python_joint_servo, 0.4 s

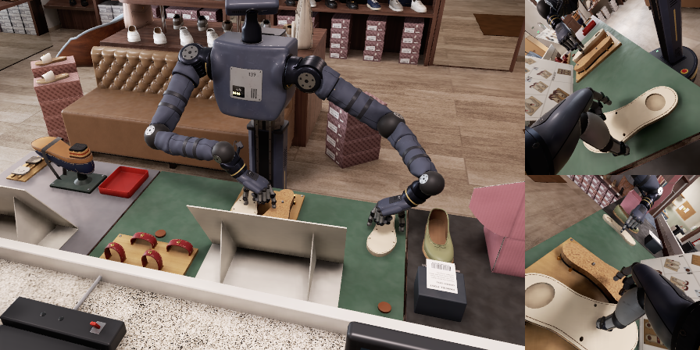R joints 53 9 -75 93 66 -61 -20, 398 154 69, 0 5 -100, -8 100 5, 57, tips 15 -2 124, 14 95 125, 7 44 74, -10 40 66, -21 39 59. L joints -6 63 13 67 98 -99 -110, 335 566 36, 0 -2 -100, -8 100 -2, 60, tips 15 4 125, 15 -98 125, 6 -44 74, -10 -40 66, -22 -39 59. Torso joints 733. Camera 1548 598 988, -78 -30 -55, -34 94 -1
right.servo_j([0.930, 0.150, -1.307, 1.631, 1.160, -1.066, -0.346])
right.gripper.move(0.057)
right.move_thumb(0.015, -0.002, 0.124)
right.move_index(0.014, 0.095, 0.125)
right.move_middle(0.007, 0.044, 0.074)
right.move_ring(-0.010, 0.040, 0.066)
right.move_little(-0.021, 0.039, 0.059)
left.servo_j([-0.103, 1.096, 0.228, 1.168, 1.710, -1.730, -1.927])
left.gripper.move(0.060)
left.move_thumb(0.015, 0.004, 0.125)
left.move_index(0.015, -0.098, 0.125)
left.move_middle(0.006, -0.044, 0.074)
left.move_ring(-0.010, -0.040, 0.066)
left.move_little(-0.022, -0.039, 0.059)
torso.move(0.733)

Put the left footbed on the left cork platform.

right.servo_j([0.946, 0.168, -1.273, 1.672, 1.191, -1.078, -0.337])
right.gripper.move(0.056)
right.move_thumb(0.015, -0.001, 0.125)
right.move_index(0.015, 0.096, 0.125)
right.move_little(-0.022, 0.039, 0.059)
left.servo_j([-0.100, 1.097, 0.226, 1.167, 1.710, -1.731, -1.925])
left.move_ring(-0.010, -0.041, 0.065)
left.move_little(-0.021, -0.040, 0.060)
